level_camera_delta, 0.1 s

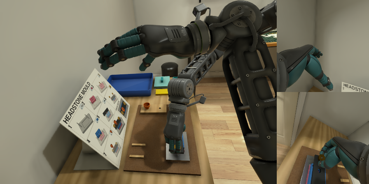R 81 537 437, 1 100 0, -44 1 -90, 20, tips 14 30 124, 24 65 125, 6 64 125, -10 42 57. L -45 139 350, -78 57 26, 61 57 56, 96, tips 15 12 123, 21 -106 124, 4 -106 125, -13 -107 122. Camera 1435, -7 53 84, 99 13 0

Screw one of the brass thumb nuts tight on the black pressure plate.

R500500499500541500486t502512497i499494499m500494498r500500500 L500500500
